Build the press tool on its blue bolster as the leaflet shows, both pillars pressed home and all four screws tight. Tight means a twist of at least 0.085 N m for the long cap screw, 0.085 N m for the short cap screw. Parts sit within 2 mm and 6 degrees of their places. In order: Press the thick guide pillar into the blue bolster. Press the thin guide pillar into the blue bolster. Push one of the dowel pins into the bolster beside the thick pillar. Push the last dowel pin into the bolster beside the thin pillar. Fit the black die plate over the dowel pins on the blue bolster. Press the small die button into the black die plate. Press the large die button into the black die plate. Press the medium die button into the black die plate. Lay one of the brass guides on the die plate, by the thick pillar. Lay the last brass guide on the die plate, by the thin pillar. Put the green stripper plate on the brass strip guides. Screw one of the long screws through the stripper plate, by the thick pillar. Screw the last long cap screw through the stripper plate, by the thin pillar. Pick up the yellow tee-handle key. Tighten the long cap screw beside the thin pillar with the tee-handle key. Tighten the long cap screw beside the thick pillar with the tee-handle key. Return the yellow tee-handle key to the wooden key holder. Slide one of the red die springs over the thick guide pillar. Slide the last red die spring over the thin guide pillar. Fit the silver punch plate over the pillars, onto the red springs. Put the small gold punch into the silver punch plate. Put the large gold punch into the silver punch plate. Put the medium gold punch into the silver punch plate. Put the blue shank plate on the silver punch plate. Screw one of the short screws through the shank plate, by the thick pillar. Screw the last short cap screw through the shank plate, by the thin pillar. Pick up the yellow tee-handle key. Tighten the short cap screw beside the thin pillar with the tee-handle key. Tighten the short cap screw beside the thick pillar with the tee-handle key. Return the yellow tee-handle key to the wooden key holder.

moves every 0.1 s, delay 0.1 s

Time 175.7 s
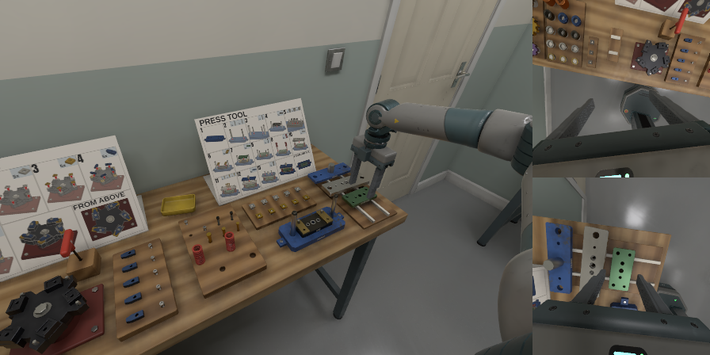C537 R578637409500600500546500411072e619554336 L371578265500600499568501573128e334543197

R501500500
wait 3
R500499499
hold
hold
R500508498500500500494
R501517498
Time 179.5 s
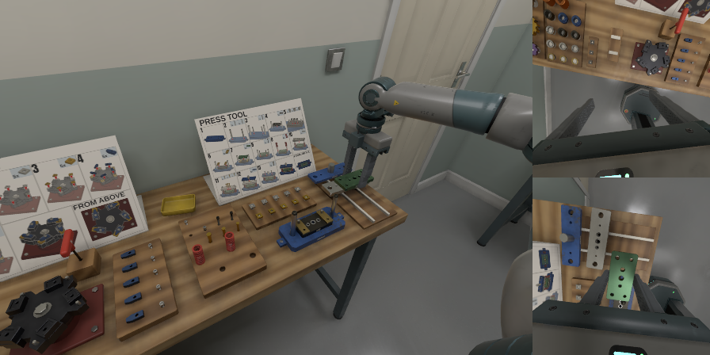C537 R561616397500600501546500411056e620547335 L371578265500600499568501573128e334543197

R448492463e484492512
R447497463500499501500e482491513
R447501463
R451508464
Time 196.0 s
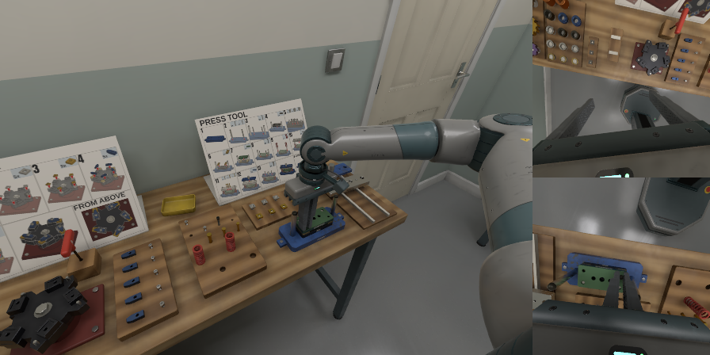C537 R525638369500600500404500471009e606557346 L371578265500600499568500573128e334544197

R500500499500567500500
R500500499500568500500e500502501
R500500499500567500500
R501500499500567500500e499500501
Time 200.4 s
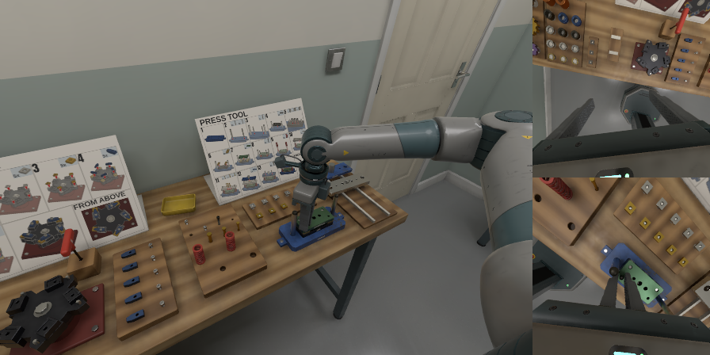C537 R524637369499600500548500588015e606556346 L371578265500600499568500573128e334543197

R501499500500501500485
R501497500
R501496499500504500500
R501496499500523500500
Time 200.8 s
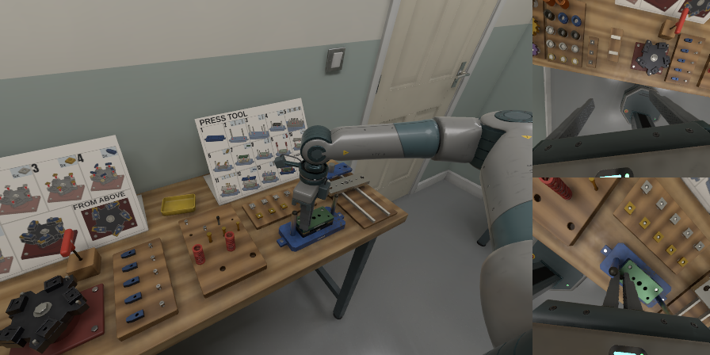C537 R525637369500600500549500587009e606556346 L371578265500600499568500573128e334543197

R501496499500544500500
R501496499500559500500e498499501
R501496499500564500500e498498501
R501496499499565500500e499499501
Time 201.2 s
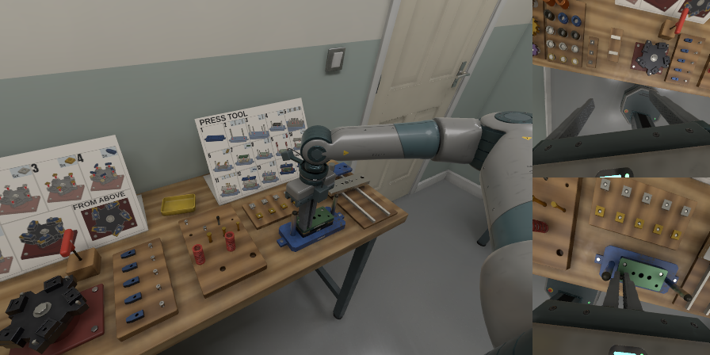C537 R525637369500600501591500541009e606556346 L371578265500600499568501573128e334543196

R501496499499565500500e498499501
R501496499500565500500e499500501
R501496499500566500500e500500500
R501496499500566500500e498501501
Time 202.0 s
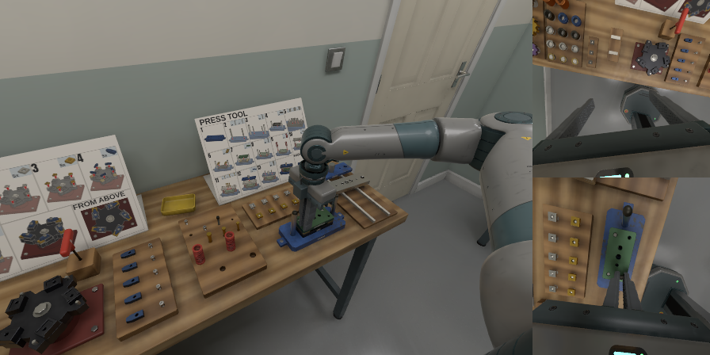C537 R525637369500600500534500406009e606556346 L371578265500600499568501573128e334543197

R501496499500566500500
R501496499500566500500e499501501
R501496499500566500500e499500501
R500496499500565500500e498499501
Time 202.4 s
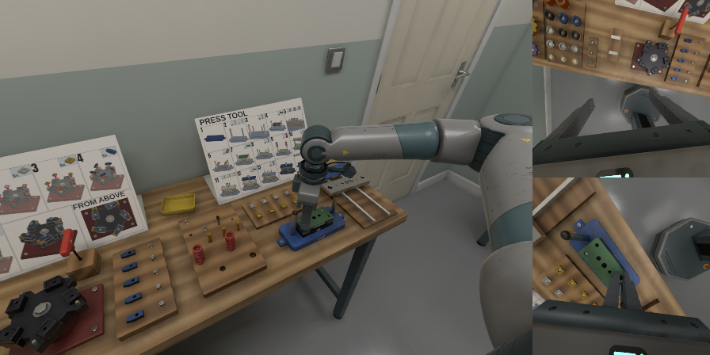C537 R525637369500600500453500411009e606557346 L371578265500600499568500573128e334543197

R500496500500565500500e498499501
R500496500500565500500e499499501
R501496500500566500500e499500501
R501497500500566500500e499500501
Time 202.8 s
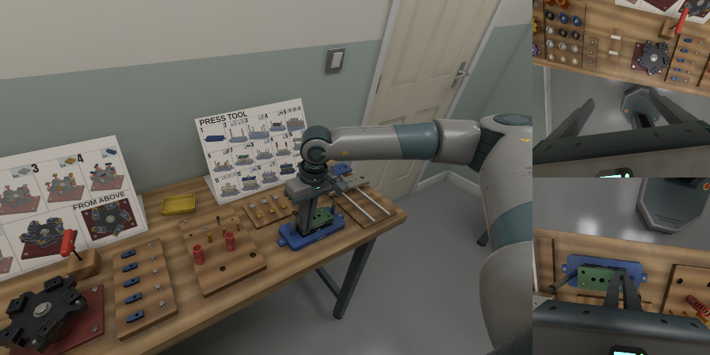C537 R525637369500600500404500474009e606557346 L371578265500600499568501573128e334543197

R501497500500566500500
R501497500500565500500
R501497500500565500500
R501497500500566500500e499499501
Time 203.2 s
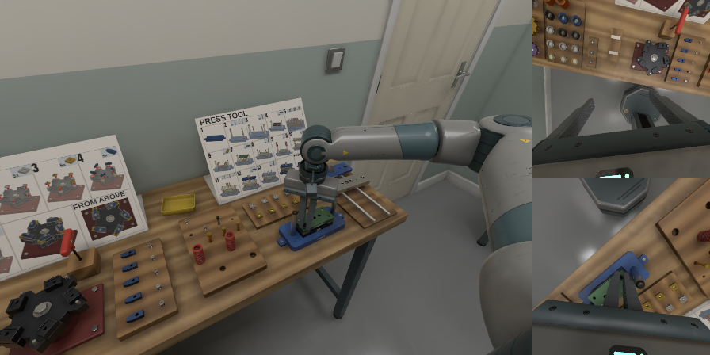C537 R525637369500600500415500553009e606558346 L371578265500600499568500573128e334543197

R501497500500566500500
R501497500500565500500
R501497499500549500500
R501497499500527500510
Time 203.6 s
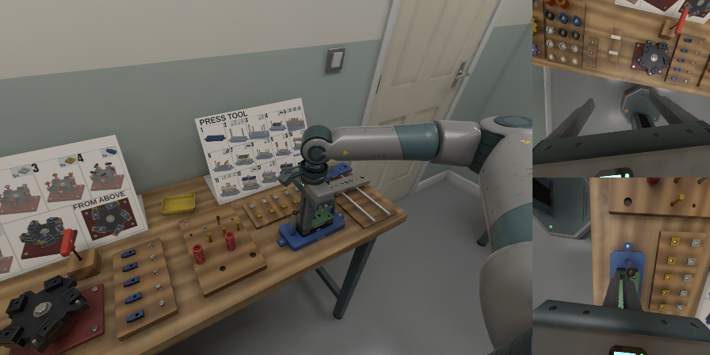C537 R525637369499600500476500597009e606558346 L371578265500600499568500573128e334543197

R501497499500509500506
hold
hold
R501500499500499499500
R500496499500483500500
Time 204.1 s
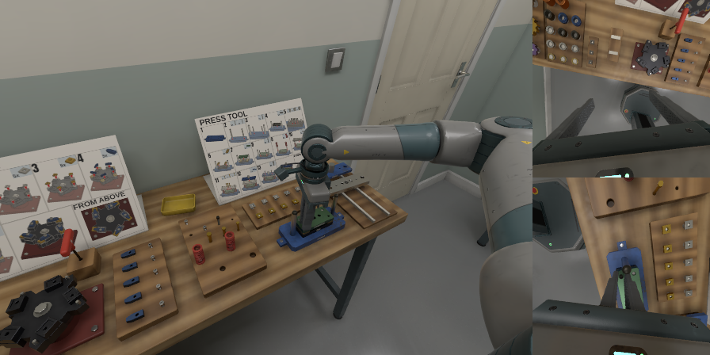C537 R525637370499600500484500599015e606558346 L371578265500600499568500573128e334543197

R500489499500461500500
R500488499500444500500e499494502
R501492499501437500500e499493500
R501497499501435500500e498497501
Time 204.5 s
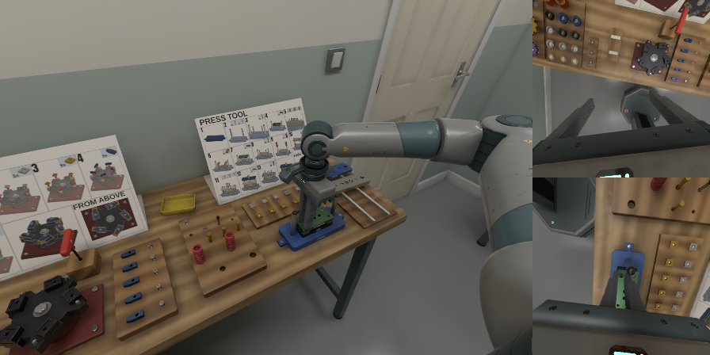C537 R525634369500600500440500580015e606557346 L371578265500600499568500573128e334543197

R501499500500435500500
R501499500500435500500
R500499499500435500500e499498500
R500499499500434500500
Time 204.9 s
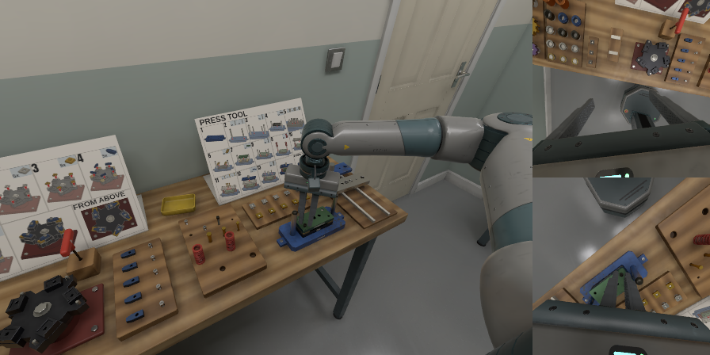C537 R525634370500600500401500510015e606557346 L371578265500600499568500573128e334543197

R500499499500434500500
R500500499500435500500
R501499499500435500500e499498500
R500500498500434500500
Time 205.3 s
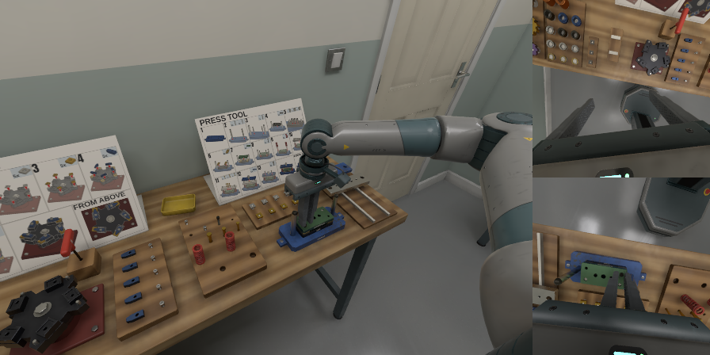C537 R525634370500600500425500434015e606557346 L371578265500600499568500573128e334543197

R500499499500434500500
R500499499500435501500
R501499499500435501500e499499500
R501499499500435500500
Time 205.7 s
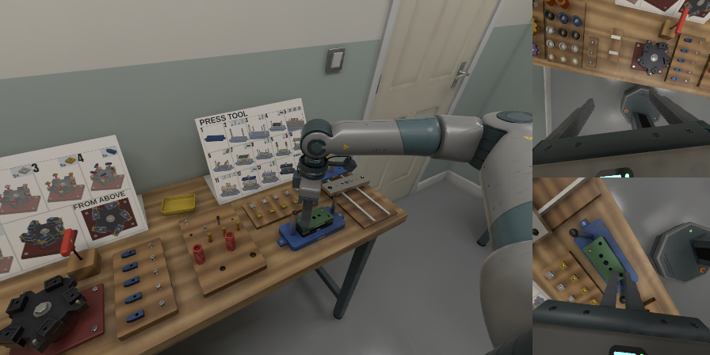C537 R525634370500600500497500400015e606556346 L371578265500600499568500573128e334543197

R501499499500435500500
R501499499500435500500e498499501
R501499500500434500500
R501499500500434500500
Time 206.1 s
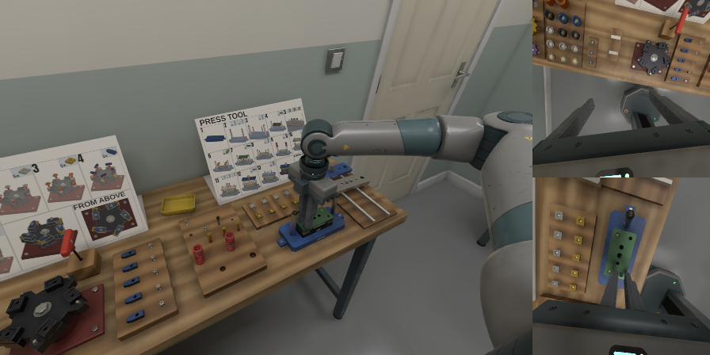C537 R525634369500600500571500430015e606556346 L371578265500600499568500573128e334543197

R500500499500435500500e498498501
R500500499500435500500
R500503499501434500500
R501508499500433500500
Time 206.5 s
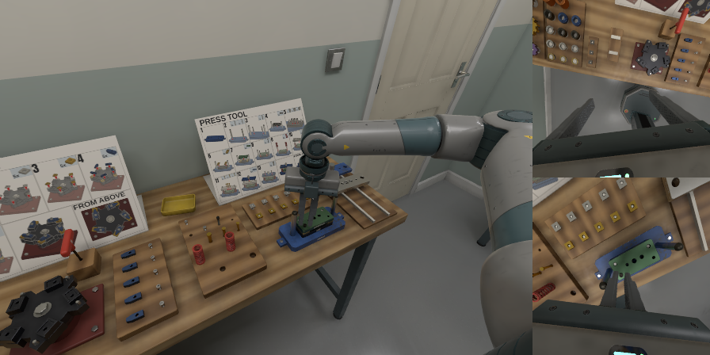C537 R525634370500600500600500505015e606556346 L371578265500600499568500573128e334543197

R501510499500433500500e497503501
R501507499500433500500e499501501
R499503498500446500500e499499501
R500500499501468500500
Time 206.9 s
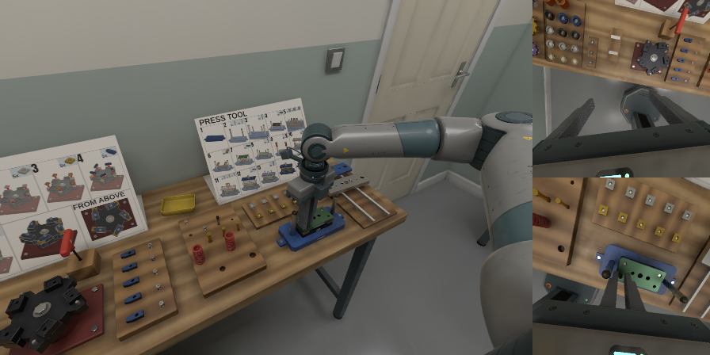C537 R525637369500600500563500577015e606556346 L371578265500600499568501573128e334543197

hold
hold
hold
R500499499500500500486
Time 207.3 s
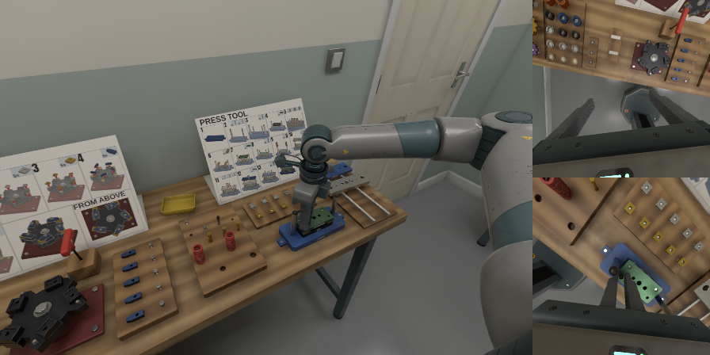C537 R525637370500600500548500588015e606556346 L371578265500600499568500573128e334543197

hold
hold
hold
R500498499500504500500
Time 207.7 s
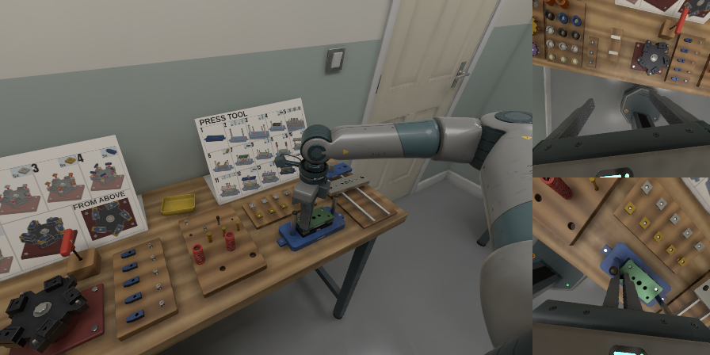C537 R525637369500600500548500588009e606556346 L371578265500600499568500573128e334543197

R500498499500523500500
R500498499500545500500
R500498499500559500500e500500500
R500498500500564500500
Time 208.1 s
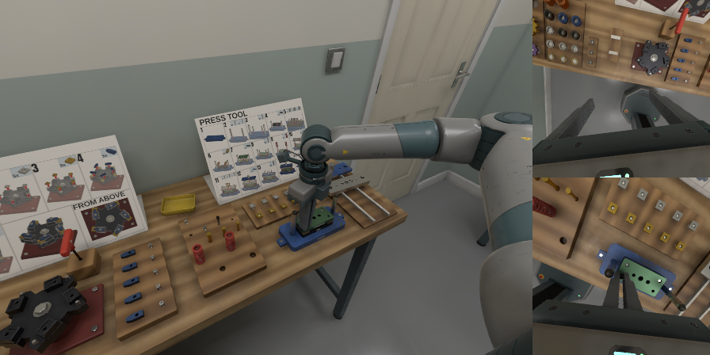C537 R525637369500600500581500558009e606557346 L371578265500600499568501573128e334543197

R500498500500565500500
R500498500500566500500e499501501
R501498500500565501500
R501498500500565501500
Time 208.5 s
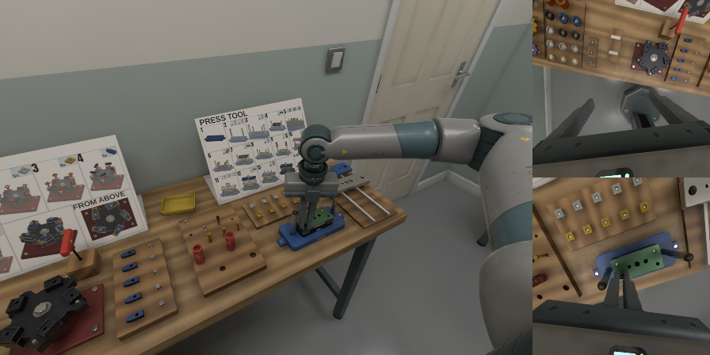C537 R525637369500600500598500480009e606557346 L371578265500600499568500573128e334543197

R501498500500565500500e501500501
R501498500500566500500
R501498500500566500500
R501498500500566500500e499500501
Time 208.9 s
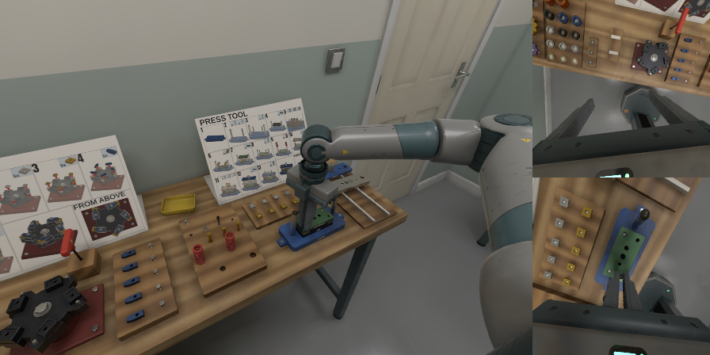C537 R525637369499600500552500414009e606558346 L371578265500600499568500573128e334543197

R501499499500565500500
R501499499500565500500
R501499499500565499500
R501499499500565499500e497500502
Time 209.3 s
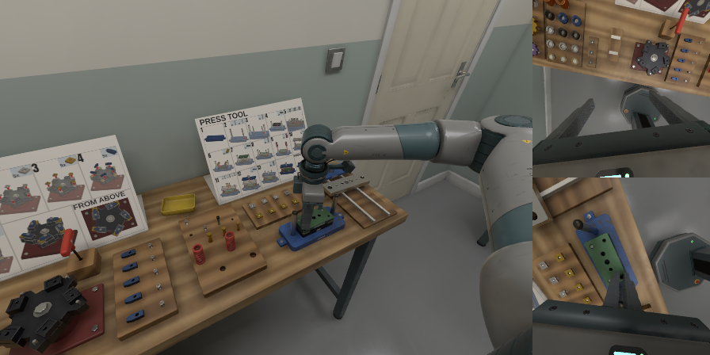C537 R525637369499600500473500404009e606558346 L371578265500600499568500573128e334543197

R501499499500566500500
R501499499500566500500
R501499499500566500500
R501499499500565500500e499499501
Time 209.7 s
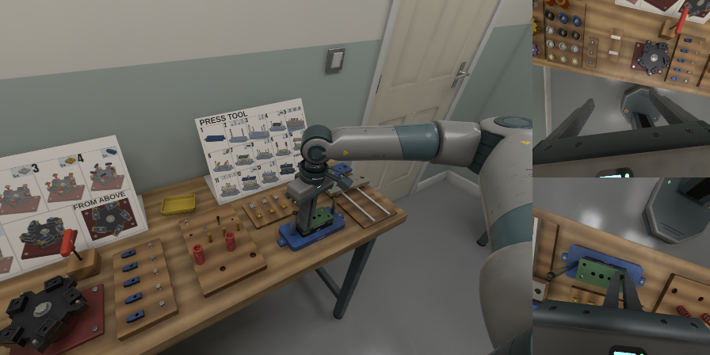C537 R525637369500600500411500455009e606559346 L371578265500600499568500573128e334543197

R501499499500565500500
R501499499500565500500
R501499499500565500500
R501499499500565500500e499500501
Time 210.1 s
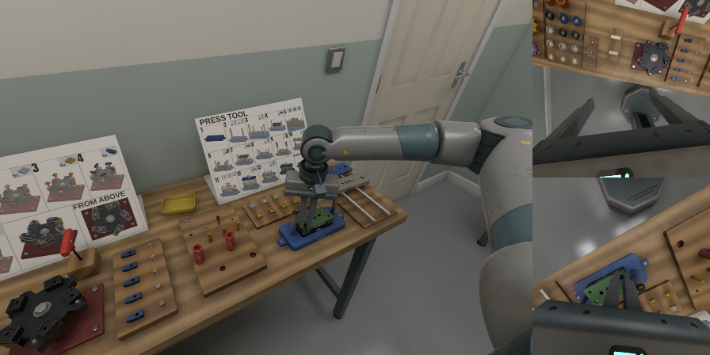C537 R525637369500600500406500535009e606559346 L371578265500600499568500573128e334543197

R500499499500566500500
R500499499499566500500
R500499499499565500500
R500499499500549500500
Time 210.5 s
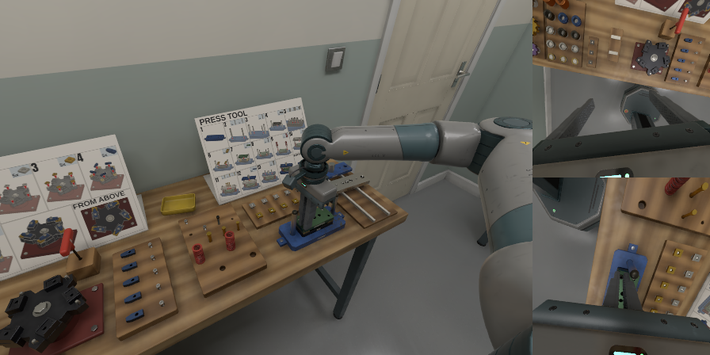C537 R525637369500600500462500592009e606559346 L371577265500600499568500573128e334543197

R500499499500527500510
R501499499500509500506
R501499499500501500500
R501495499500483500500e499494501
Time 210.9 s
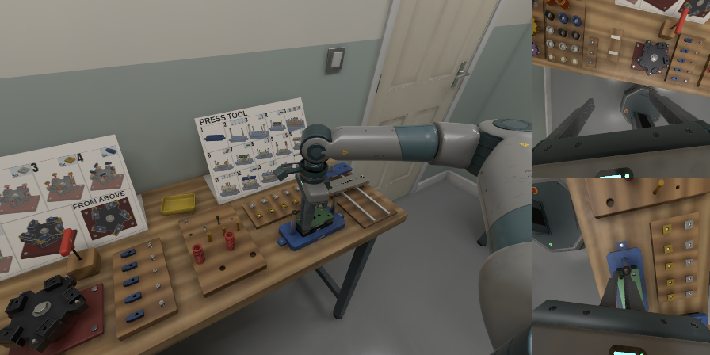C537 R525637369500600500485500599015e606560346 L371577265500600499568500573128e334543197

R501489499500461500500
R500488500500444500500
R500492500500437500500
R501497500500435500500
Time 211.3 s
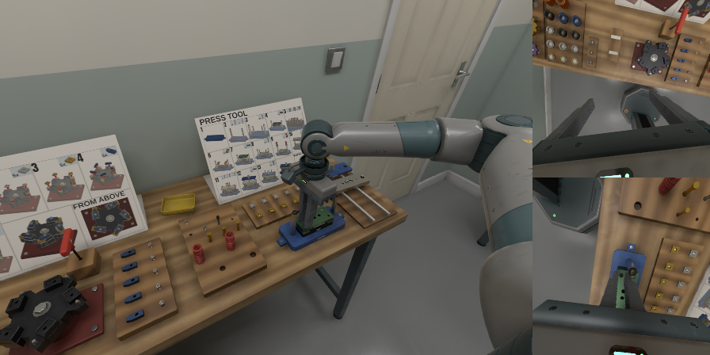C537 R525633370500600500432500574015e606558346 L371577265500600499568500573128e334543197

R501499499500434500500e499498501
R501499499500434501500
R500499497500434501500
R500499498501435500500e499498501
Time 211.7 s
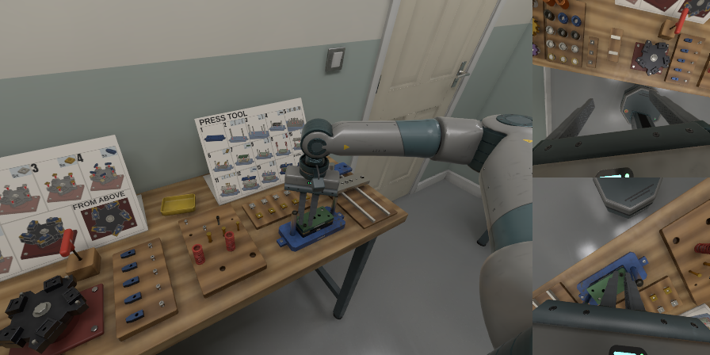C537 R525634369500600500400500500015e606558346 L371578265500600499568500573128e334543197

R500499499501435500500
R500499500500435500500
R501500500500435500500
R500500499500434500500e499499501
